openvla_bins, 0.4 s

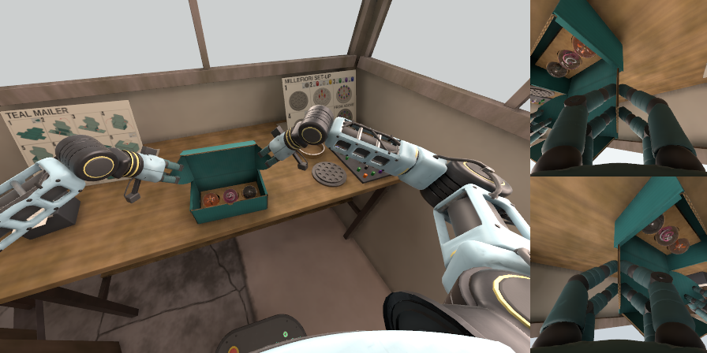R 5 -66 587, -50 23 83, -62 58 -53, 0, tips 19 -6 130, 19 7 130, -19 7 131, -19 -5 131. L -272 -15 539, 24 9 97, -92 -28 26, 0, tips 18 5 131, 19 -8 130, -19 -8 131, -19 5 130. Base. Camera 1351, 0 -69 -72

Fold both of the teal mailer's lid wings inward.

120 134 123 129 165 169 0 128 128 128 128 128 128 128 128 128 128 128 128 139 130 126 130 90 89 0 128 128 128 128 128 128 128 128 128 128 128 128 128 128 128
